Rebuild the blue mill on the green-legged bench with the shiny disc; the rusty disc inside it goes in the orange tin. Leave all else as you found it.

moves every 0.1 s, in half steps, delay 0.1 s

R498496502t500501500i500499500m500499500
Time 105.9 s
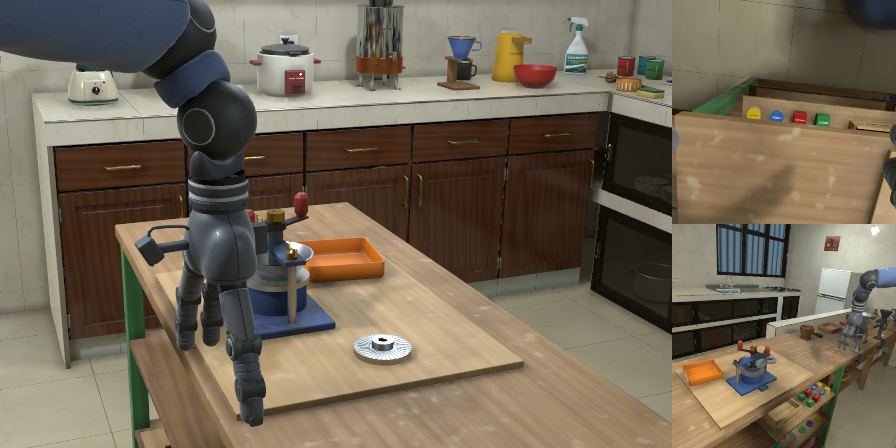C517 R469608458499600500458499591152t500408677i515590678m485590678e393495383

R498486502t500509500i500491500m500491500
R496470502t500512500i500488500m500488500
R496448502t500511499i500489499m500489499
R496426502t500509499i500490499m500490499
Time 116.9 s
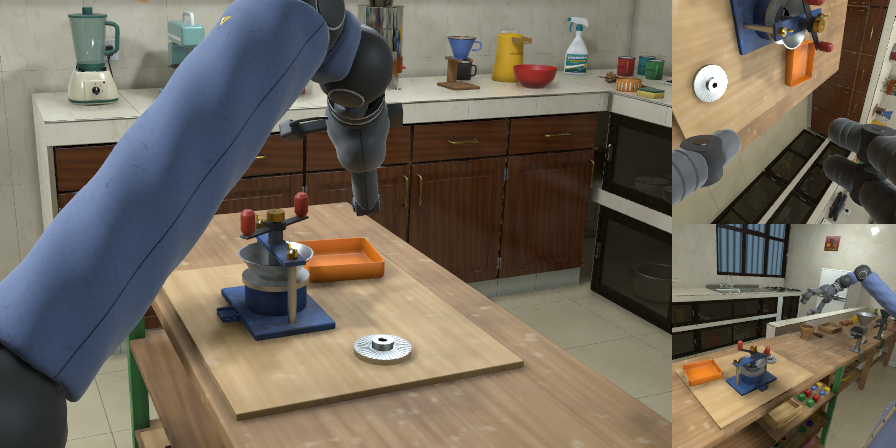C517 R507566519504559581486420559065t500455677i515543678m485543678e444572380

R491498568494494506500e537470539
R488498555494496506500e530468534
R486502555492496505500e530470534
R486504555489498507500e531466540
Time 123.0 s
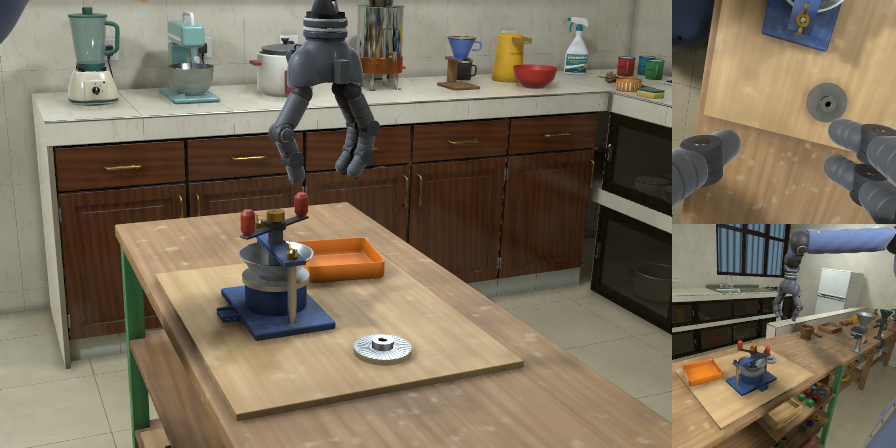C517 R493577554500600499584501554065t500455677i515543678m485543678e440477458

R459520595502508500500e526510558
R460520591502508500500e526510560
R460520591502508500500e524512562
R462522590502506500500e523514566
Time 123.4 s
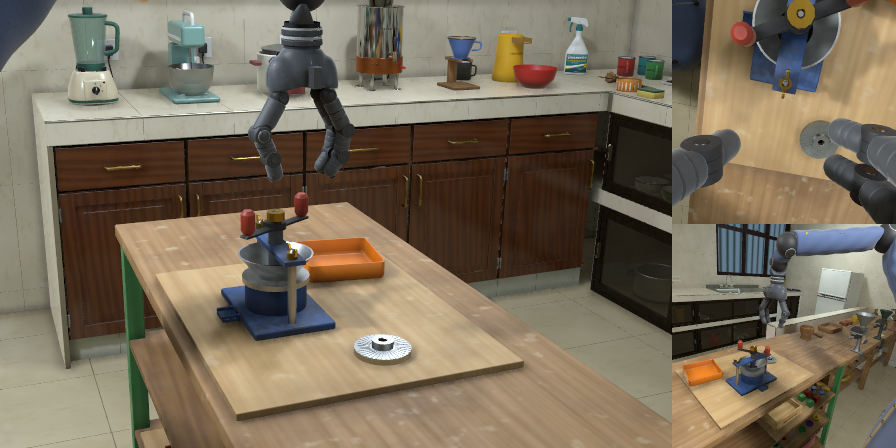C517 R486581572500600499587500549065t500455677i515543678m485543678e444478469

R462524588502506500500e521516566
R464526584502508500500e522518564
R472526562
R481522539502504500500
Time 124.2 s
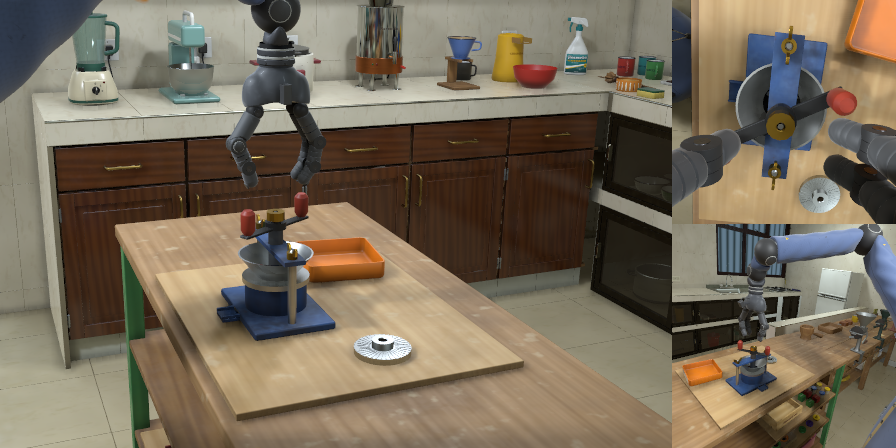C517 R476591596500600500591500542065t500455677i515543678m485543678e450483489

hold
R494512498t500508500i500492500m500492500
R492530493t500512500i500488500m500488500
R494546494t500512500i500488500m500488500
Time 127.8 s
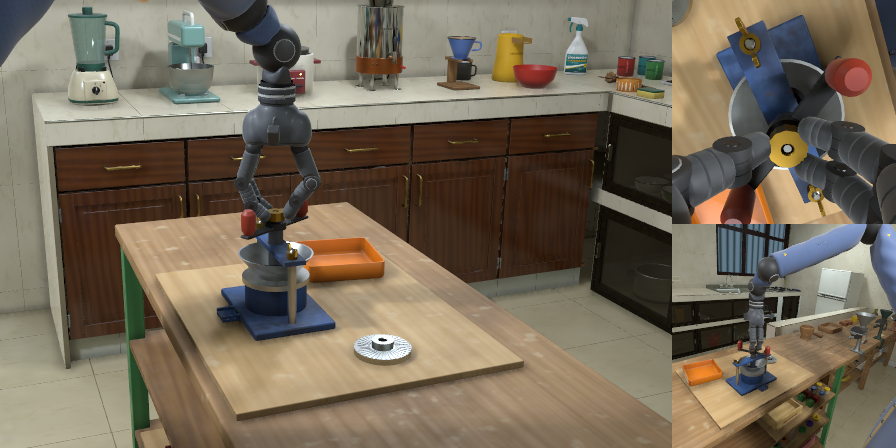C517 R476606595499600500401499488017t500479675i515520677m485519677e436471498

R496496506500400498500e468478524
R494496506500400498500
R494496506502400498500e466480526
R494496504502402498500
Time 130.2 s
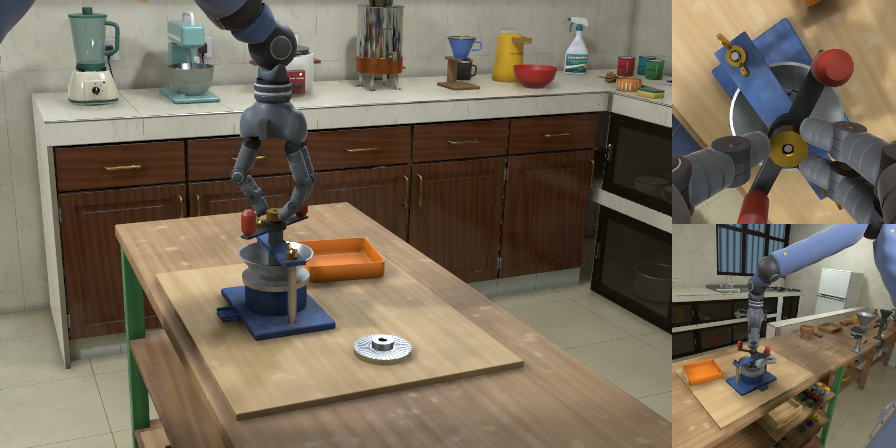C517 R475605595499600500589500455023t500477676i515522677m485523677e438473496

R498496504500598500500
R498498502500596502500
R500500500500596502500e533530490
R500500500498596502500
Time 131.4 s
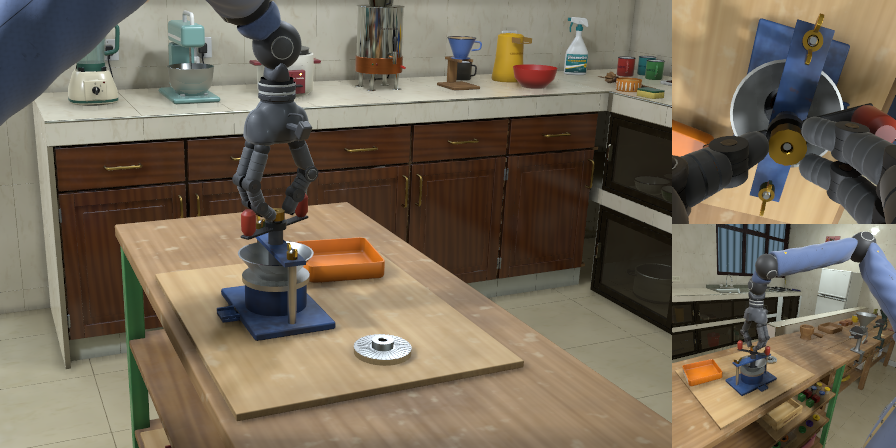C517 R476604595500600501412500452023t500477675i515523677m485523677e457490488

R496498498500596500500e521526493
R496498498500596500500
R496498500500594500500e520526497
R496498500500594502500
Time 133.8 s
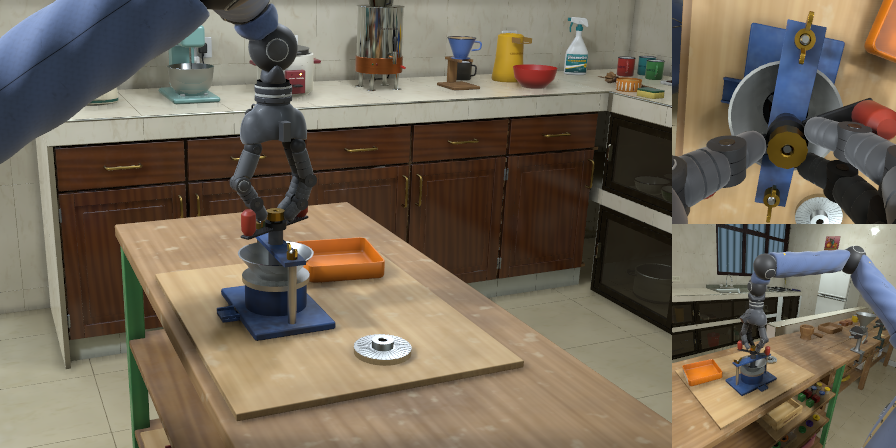C517 R475606595500600499579500561024t500476676i515524677m485521678e464500487

R498496500500408500500t500510497i500493498m500493497
R498496500500406500500t500511496i500493498m500491497e486482499
R500496500500404498500t500511496i500493498
R500496502500404498500t500513496i500492498m500490497e484480501
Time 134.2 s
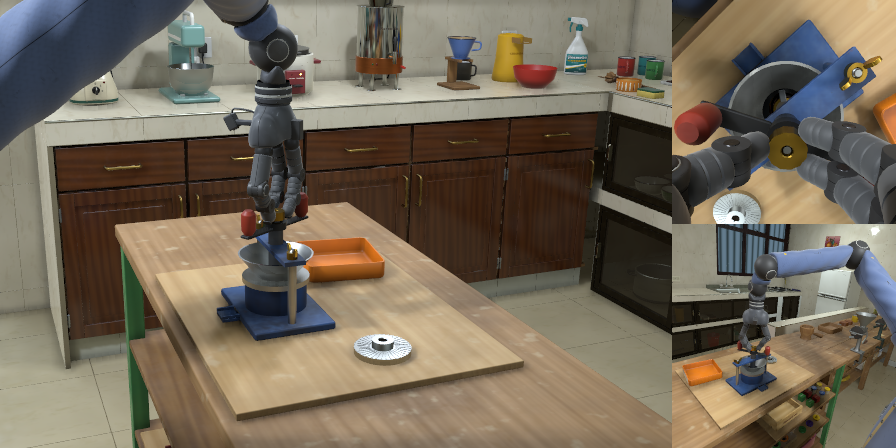C517 R475606595500600500529500596019t500479675i515520676m485521677e461496487

R500496502500410498500
R500496502500414498500e498496500
R500496504500412500500t500513495m500490497
R500496504500406500500
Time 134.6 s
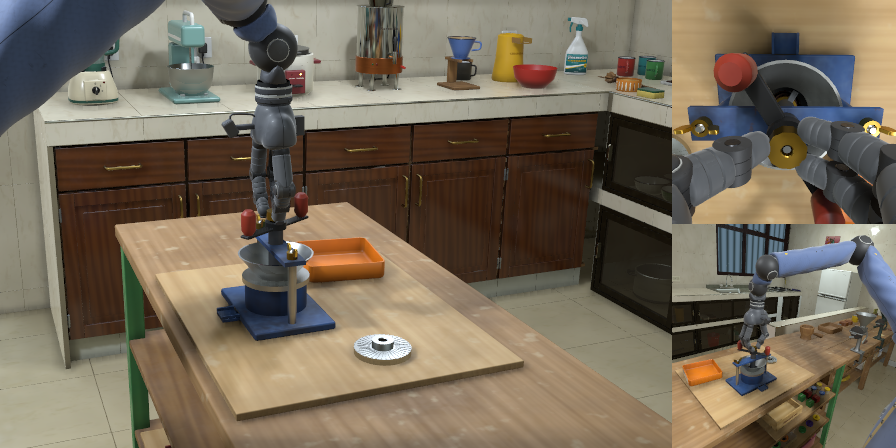C517 R475606594501600500460500592018t500479676i515519677m485520677e459493487

R498496504500402498500e481480507
R498496506500404498500
R498496506500402498500e479478509
R498496506500402498500
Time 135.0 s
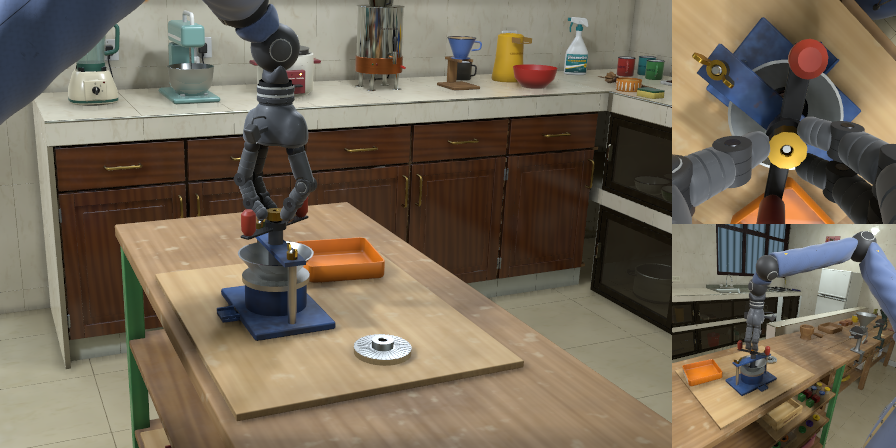C517 R476606595500600500405500533018t500479676i515519677m485520677e454487489

R496496506500402498500e479478511
R496496506500404500500
R496496506500402500500e477476512
R494496506502402498500
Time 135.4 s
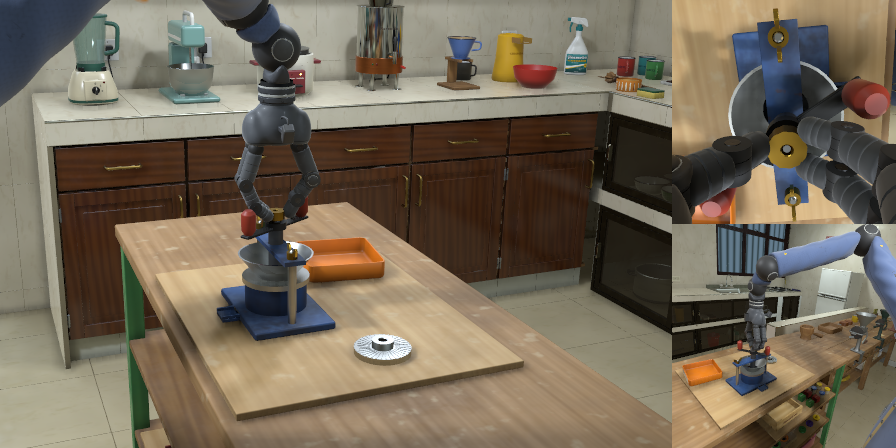C517 R476606595499600500405500468018t500479676i515519677m485520677e450483491

R494496506502402498500e473476514
R494496506500404498500
R492496505500402498500
R492496503500402500500e473478518
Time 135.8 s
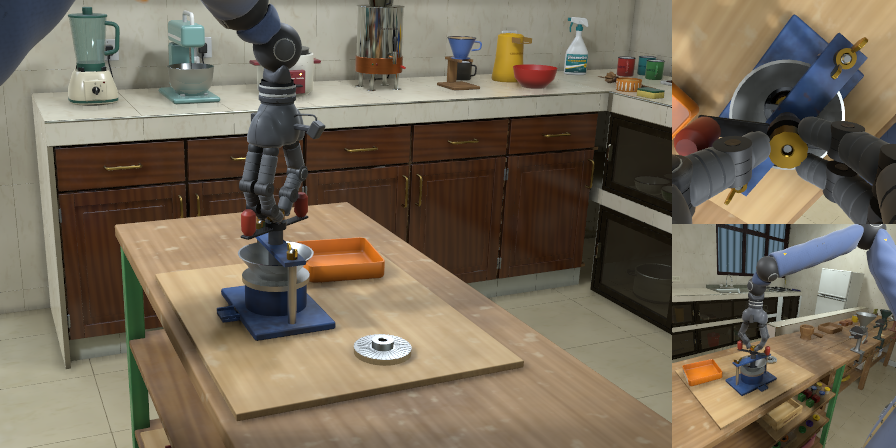C517 R476606596500600500461500408018t500479676i515520677m485520677e441476495

R492496503500400500500e468474522
R492496503500398498500e466476522
R492494501502398498500i500491497e467478520
R492496501500398500500
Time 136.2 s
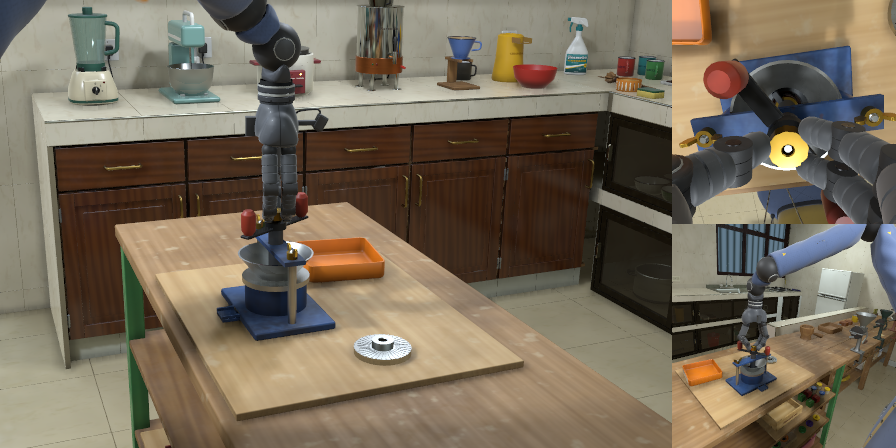C517 R475606596499600499528499404018t500479675i515520677m485521677e435471499

R492496501500398498500
R494494502500398498500
R494494500500402500500
R494496500500408500500e483490513
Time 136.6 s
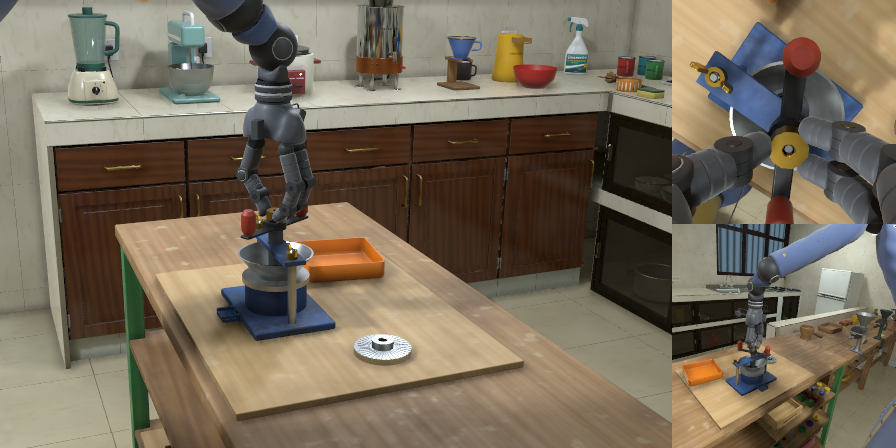C517 R475606595500600499592499460018t500480675i515520677m485521678e425465505

R496496500500440500500
R496494502500478500500
Rt500508497i500493497m500492497
hold
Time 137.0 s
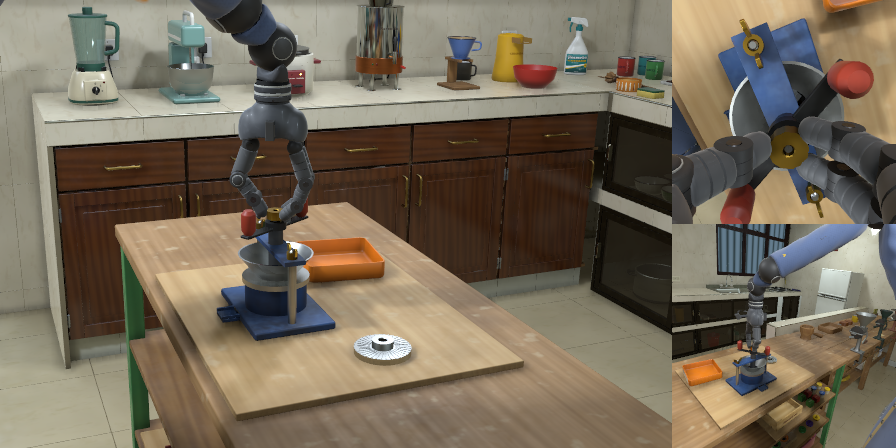C517 R475606595500600499600500495018t500480675i515520677m485521678e423464506

Rt500507498i500493498m500492498
R496494502t500503499i500497499m500497499e515508491
R496492502500502500500t500500499i500501500m500501500e525514484
R498492502500534500500t500498500i500502500m500501500e563536462
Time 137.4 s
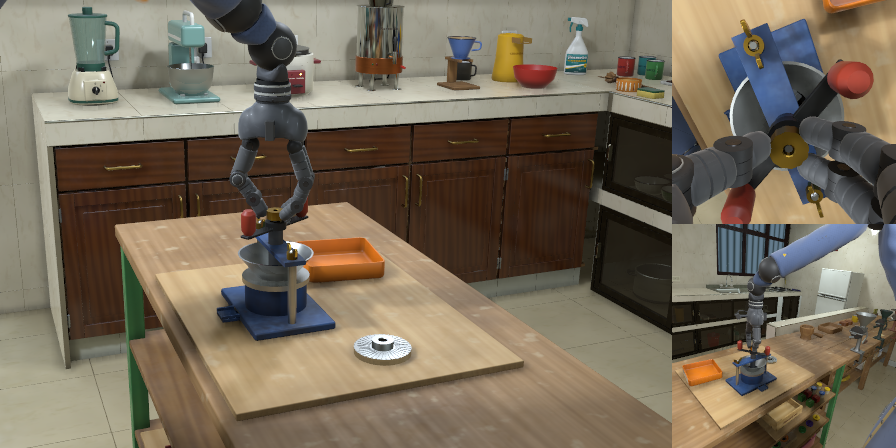C517 R475605595500600499600500494020t500479676i515521677m485523678e425465504

R498490502500578500500t500498500i500502500m500502500e588556448
R500494498500598502500t500498500
R500498500500600502500
R498498504500598500500
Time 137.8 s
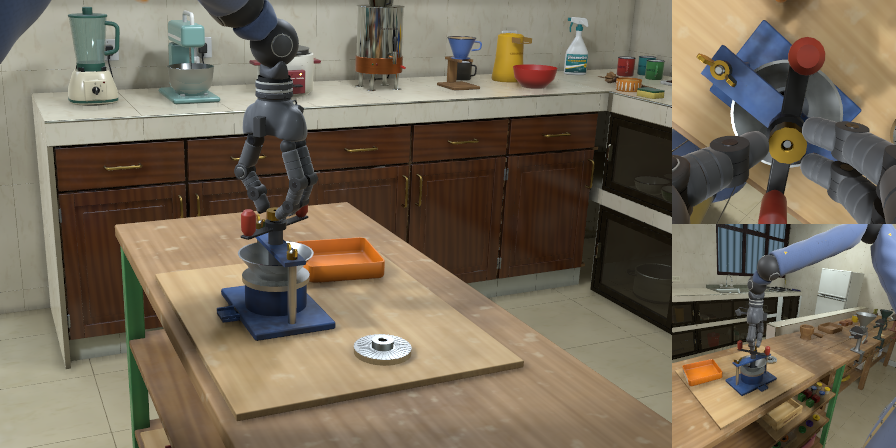C517 R475604595499600500581500441024t500477676i515523677m485524678e438473496

R498498504498598500500m500499500
R500498502500596502500e533528490
R500500500500596502500
R498498500500596500500t500499500m500501500
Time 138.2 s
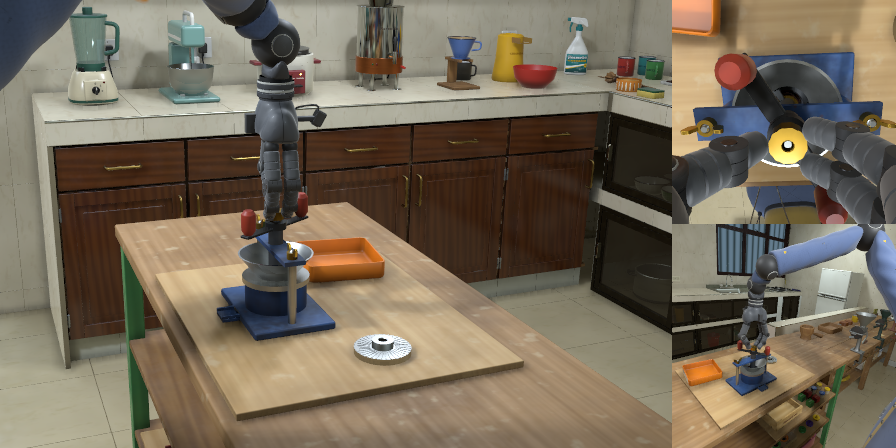C517 R475604596499600500509500400024t500477675i515523677m485524678e447480492

R498500500500598500500m500501500
R498498500500598502500t500499501i500501500e528528494
R500498500500596502500
R500498500498596500500t500499500
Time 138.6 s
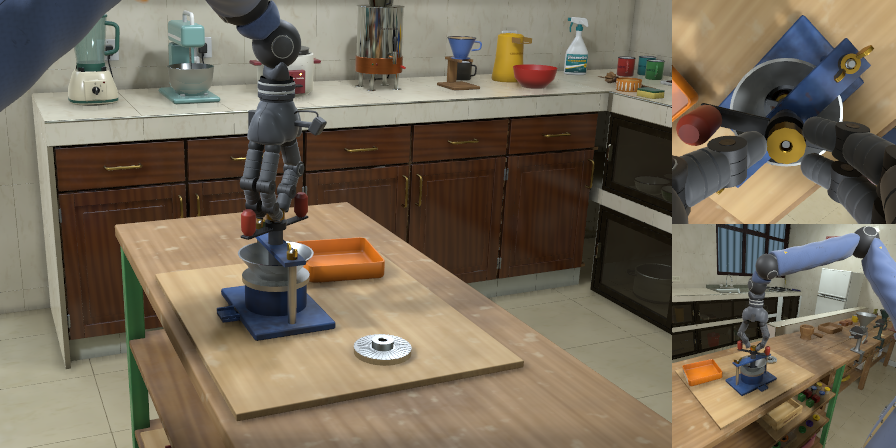C517 R476604595499600501447500416026t500475676i515523677m485524678e452485489

R498500500498598500500t500499500e524528496
R498498500500598500500
R498498500500596502500e523528492
R498498498500594502500i500501501
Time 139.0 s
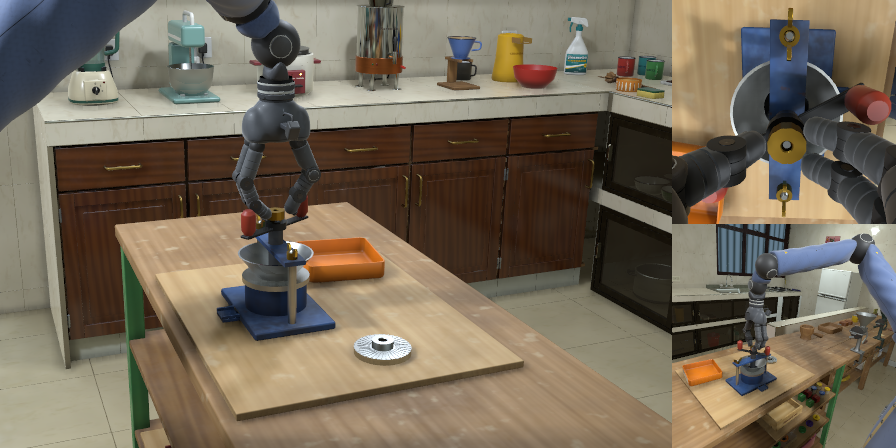C517 R476604595500600501403500475027t500475676i515524677m485524678e457491487

R496498500500594500500t500499501
R494498500500592500500e518524497
R496498500500592502500t500499500
R496498500500592502500e516522499
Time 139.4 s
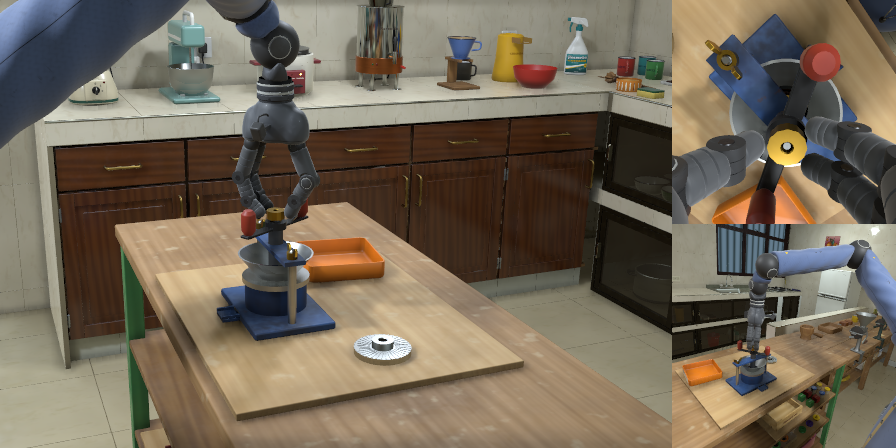C517 R476604595500600501415500553029t500474677i515525678m485525678e462498485

R496500498500592502500
R494498500500592500500
R496498500498592500500e514518505
R496498502498594502500
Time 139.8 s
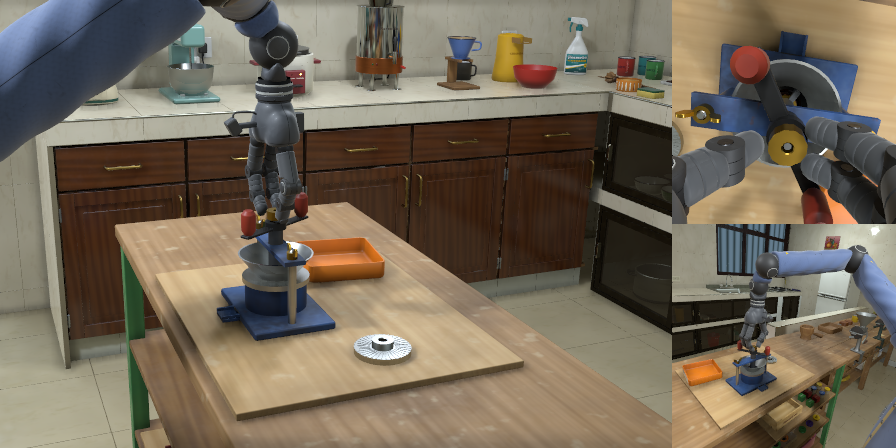C517 R476604594501600500471500596029t500473676i515525678m485525678e465502485

R494498504500592502500e514520503
R494500502500592500500
R496498500500590500500e506510502
R496496502500586500500e492488503
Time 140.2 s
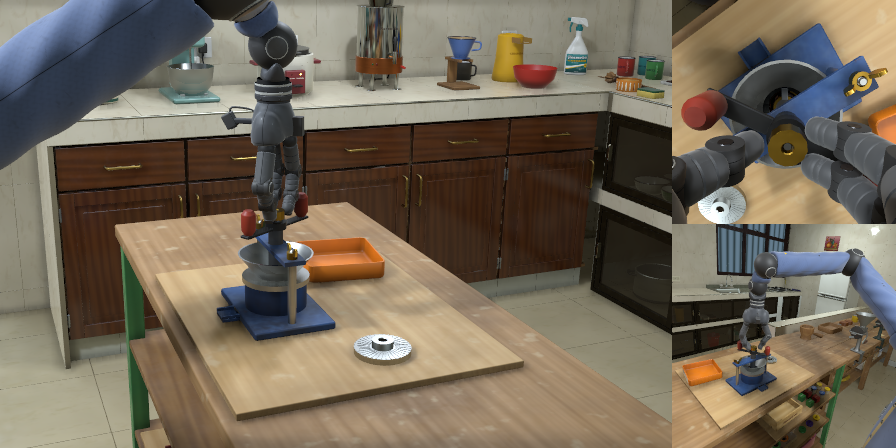C517 R475605595501600500532500595029t500473676i515525678m485525678e467505486

R494498502500588500500e498494504
R494504504500590500500
R498508502500582500500e516524501
R498504502500544500500e506512500
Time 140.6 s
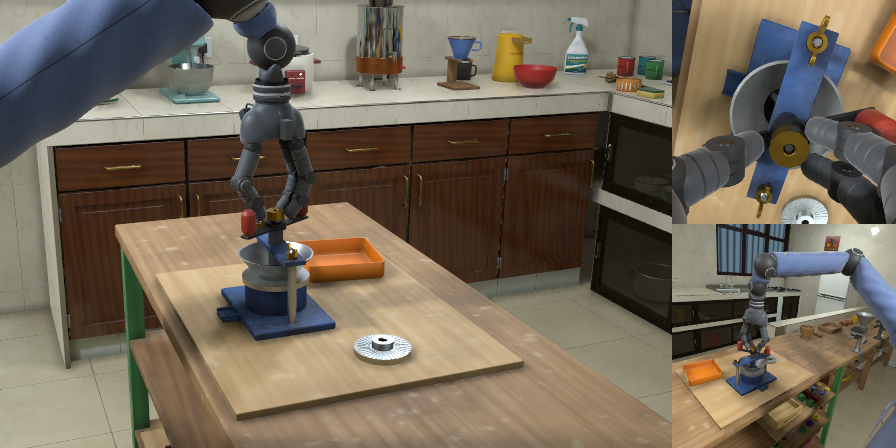C517 R475606595501600499588500547029t500473676i515525678m485525678e468506487

R496498502
hold
R496496500500500500500
hold
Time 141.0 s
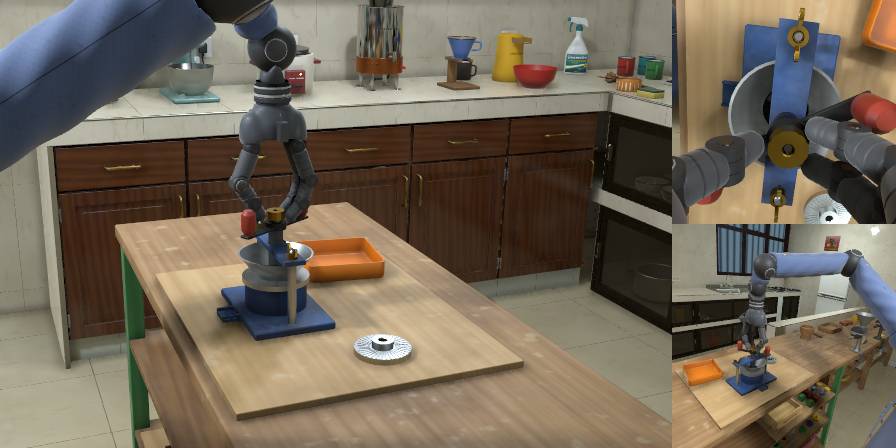C517 R475606595501600499591500542029t500473676i515525678m485525678e468506487

hold
R498498502
hold
R498498502
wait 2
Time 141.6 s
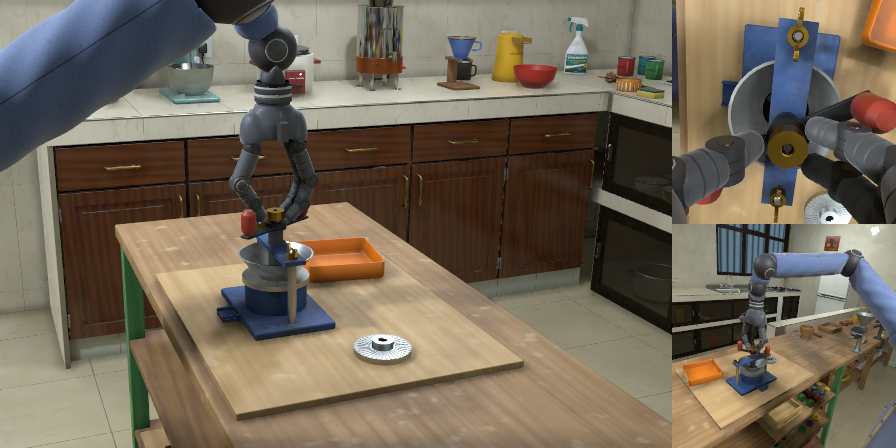C517 R475606595500600499591500542029t500473676i515525678m485525678e468506487

R496496502500498500500t500501500i500498500m500498500e498496500
R496494502500490500500t500510500i500494500m500490500e486478501
R496494502500460500500t500511500m500495500e478466502
R496494500500428500500t500505500i500494500m500495500
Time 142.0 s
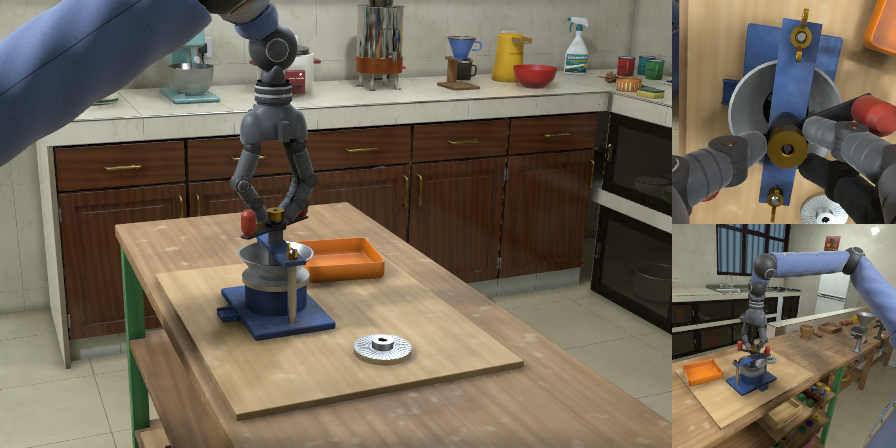C517 R475605595500600499584500555020t500478677i515522679m485521679e465501487

R498496500500412498500t500503499i500497499m500496499e486480499
R500498500500408498500t500508496i500492496m500490496
R500496500500406500500t500514494i500488495m500487495e486482499
R500496502500404500500t500516493i500487495m500486494
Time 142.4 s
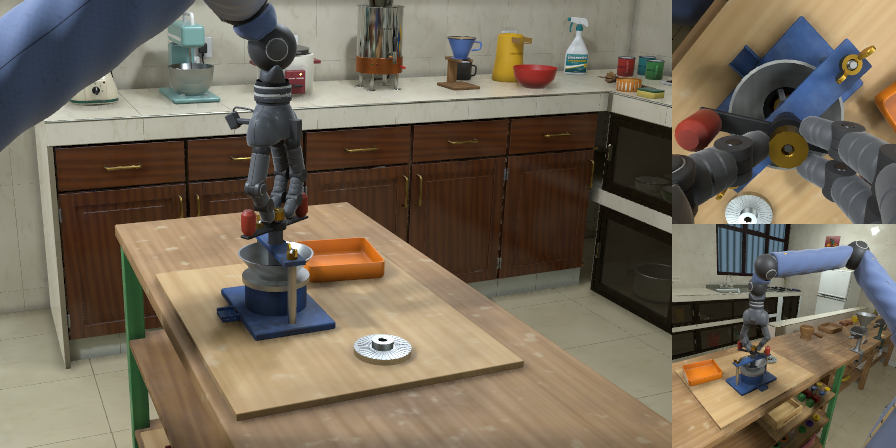C517 R475605594501600499538500593019t500479677i515521678m485520678e462497487

R498496502500404498500i500488496m500486495e484480501
R498496502500408498500
R498494502500412498500e496496500
R500494502500412500500
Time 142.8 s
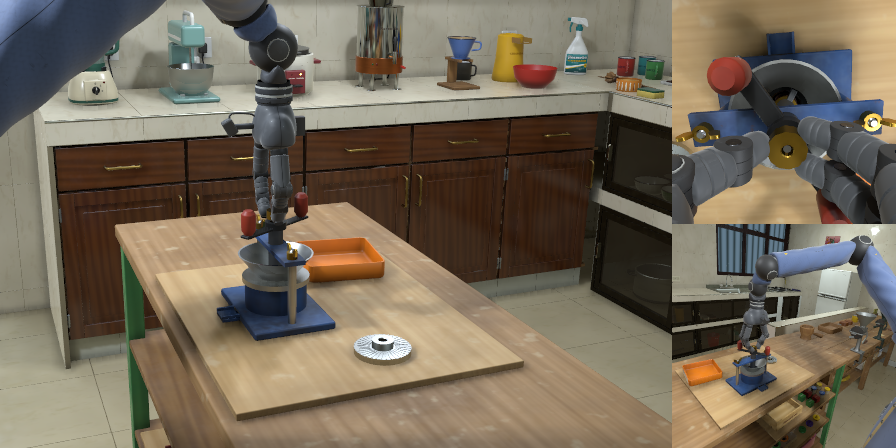C517 R475605594501600500467500594018t500479676i515519678m485519678e458492487

R498496502500408500500e490486503
R498494504500404498500
R498494504500402498500e481480507
R498494504500404500500
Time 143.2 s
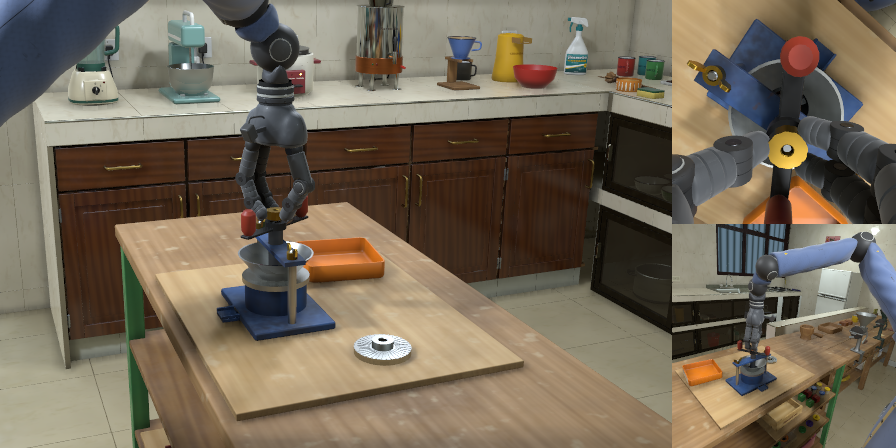C517 R476605595500600500409500541018t500479676i515519678m485519678e455488488

R498494504500402498500e479478509
R496494504500402498500
R496494504500404498500e477476512
R496494504500404498500
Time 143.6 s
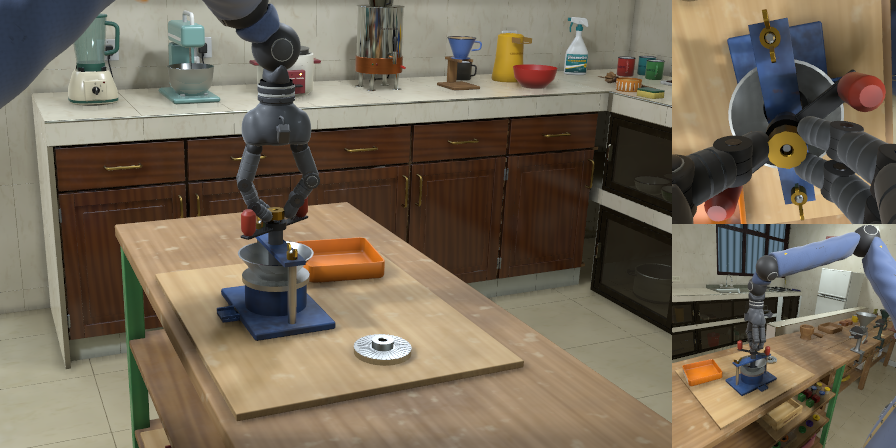C517 R476605595500600500406500467018t500479676i515519678m485519678e449483491

R496494504500404498500e475478514
R496494504500402500500
R494494504500404500500e473476516
R494494504502404498500
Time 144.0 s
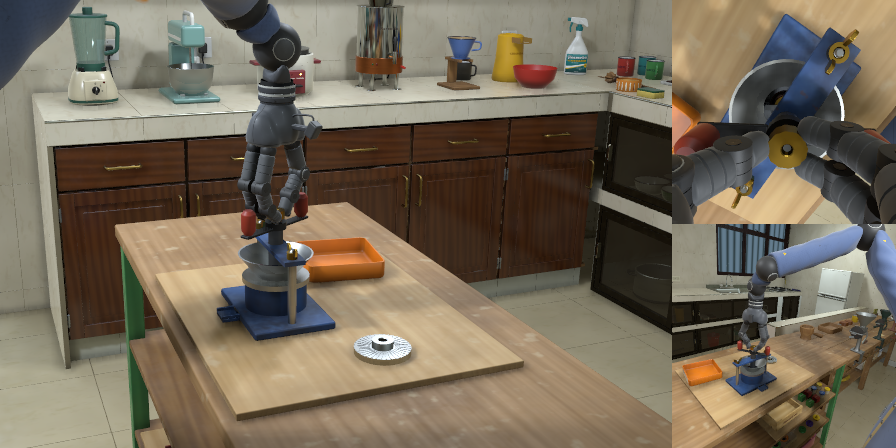C517 R476605596499600500453499412018t500479676i515520678m485519678e443477494

R494494504502402498500
R494494504500400498500e468476522
R494494504500400498500
R494494502500400498500
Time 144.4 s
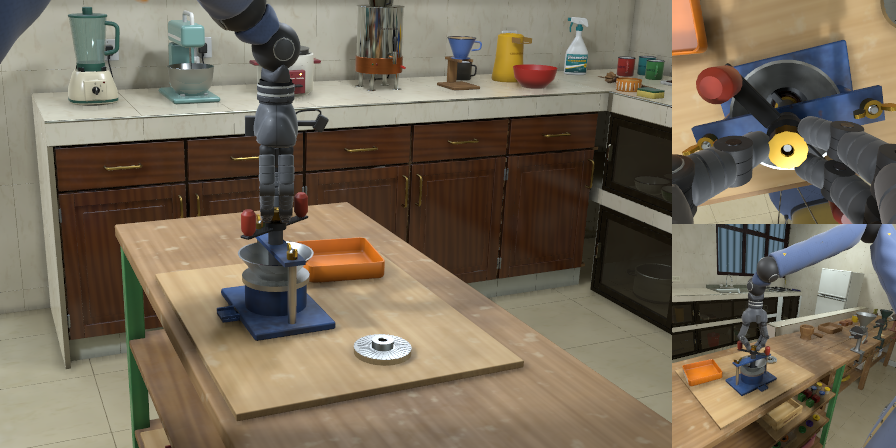C517 R475605596499600500528500404018t500479676i515520678m485519678e435471498

R494494502500398500500e464478524
R494494502500398500500
R494494502500400498500
R494494500502402498500
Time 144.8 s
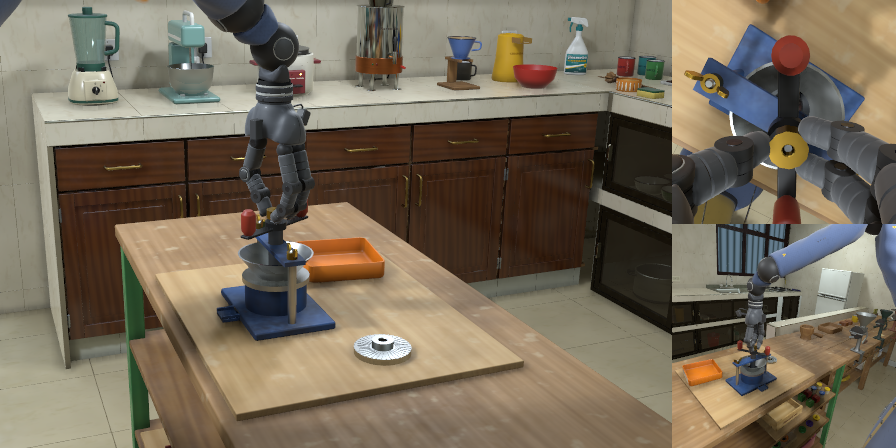C517 R475606595499600499582500443018t500480676i515520678m485520678e429467503

R496494500500408500500e485490511
R496494500500440500500
R496494502500478500500
Rt500514494i500490496m500487495
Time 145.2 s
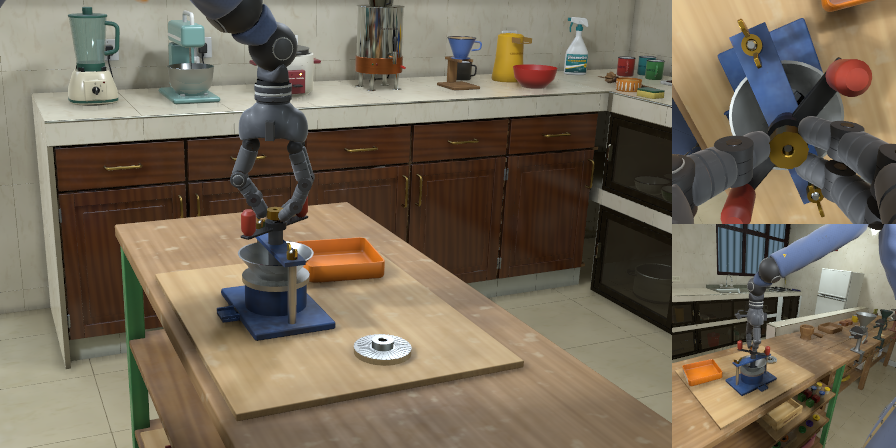C517 R475606595500600499600500495018t500479676i515520678m485520678e424464505

Rt500511496i500492498m500489496
Ri500493498m500490497
Rt500504499i500497499m500496499e515508493
R496492502500502500500t500499500i500500499m500501500e523512486
R498490504500536500500t500498500i500501500m500501500e563536462
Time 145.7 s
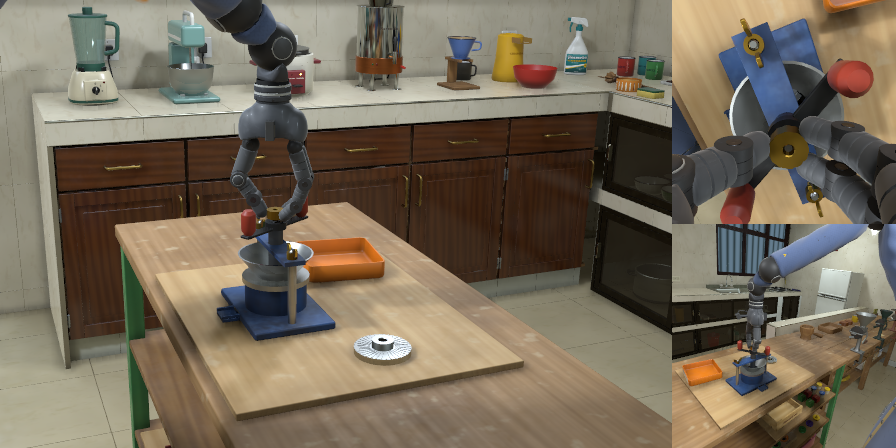C517 R475605595500600499600500495020t500479677i515521678m485521679e425465504

R498488504500578502500t500497500i500502500m500502500e590556448
R500494500500598502500t500496500i500503500m500501499e575552461
R500498500500602500500i500503500m500501499
R498498502500600500500m500502499
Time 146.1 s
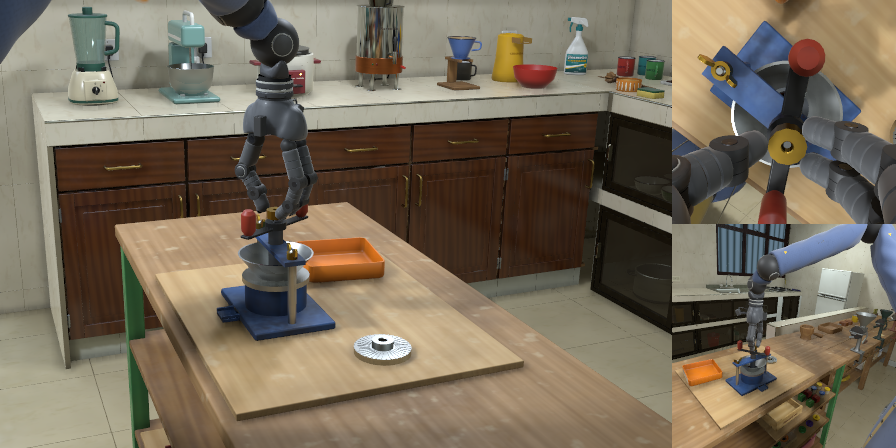C517 R475604595500600500575500434027t500475677i515524678m485524679e440474495

R498498502500600502500e537532489
R500498502500598502500
R500500502498596502500
R500500500500596502500e531530492
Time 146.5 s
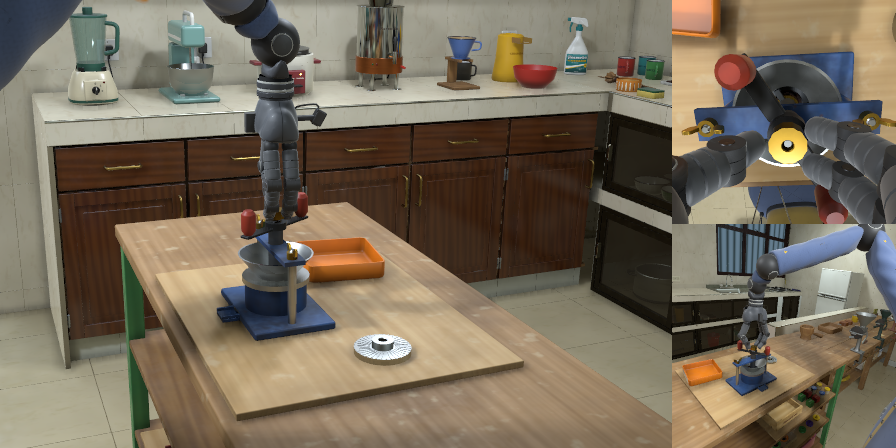C517 R475604596499600500517501402029t500474677i515525678m485526678e446479492

R498498500500596500500t500499500
R498496500500596500500m500499500
R498498500500596500500
R500498500498596502500e524528496
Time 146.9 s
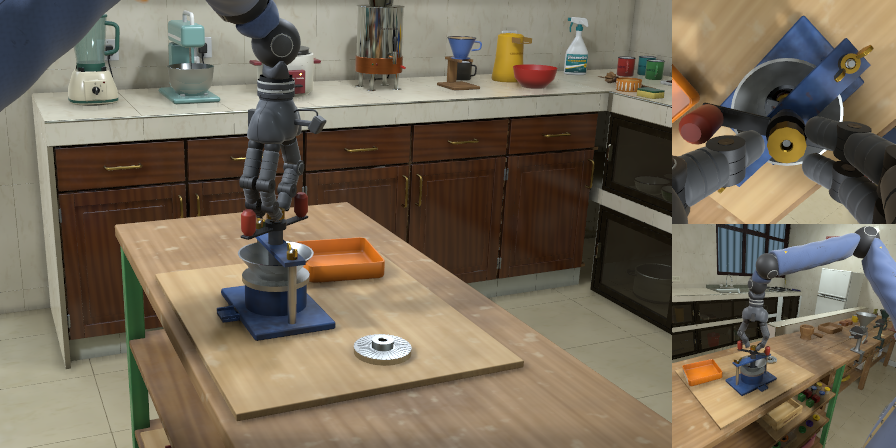C517 R476604595499600501446501416029t500473677i515525678m485525678e452485489

R498498500498596502500
R498498500500596500500e523526494
R496498500500596500500
R496498498500596502500e522526496
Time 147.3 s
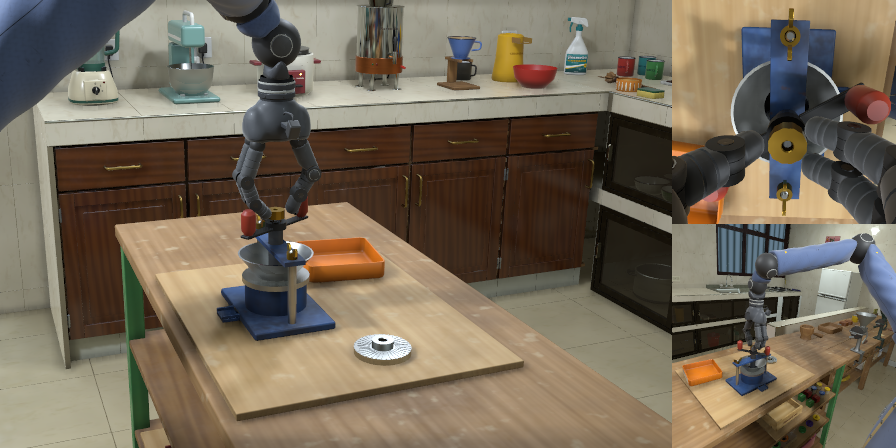C517 R476604595500600501403500474029t500473677i515525678m485525678e457491487

R498498500500596502500
R496500500500594500500
R496504498498594500500e520526499
R496506500500586502500
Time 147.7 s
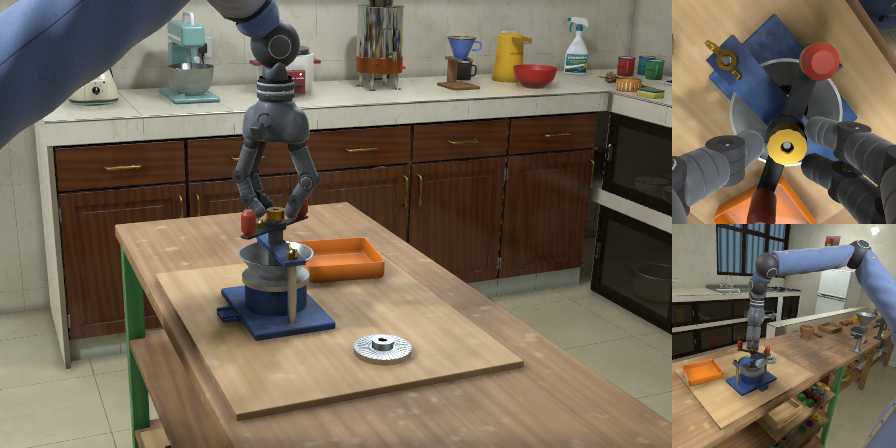C517 R476604594501600501416500554029t500473677i515525678m485525678e462497486

R496504502500552500500
R498500500500516500500
hold
hold
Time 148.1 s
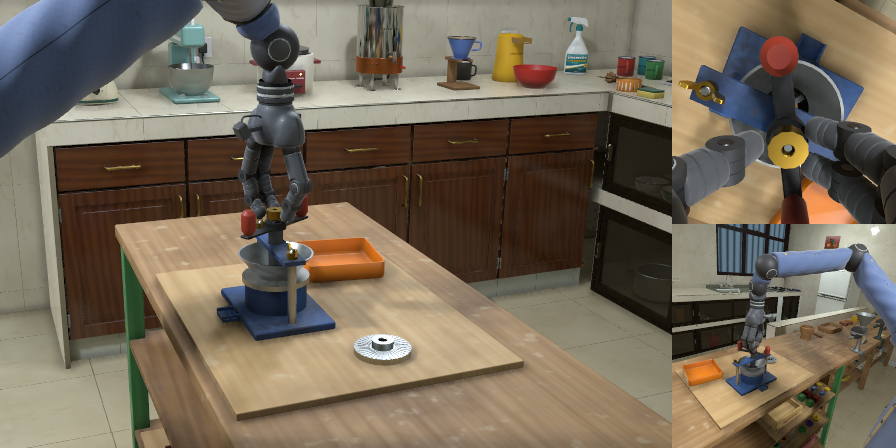C517 R476605595500600501431500572029t500473677i515525678m485525678e464500485

R496496502498498500500t500509500i500494500m500492500e491488507
R496494502498490500500t500511500m500490500e483478511
R498494502498456500500t500505500i500494500m500495500
R498496502500420500500t500500499i500494499m500501499e486480505
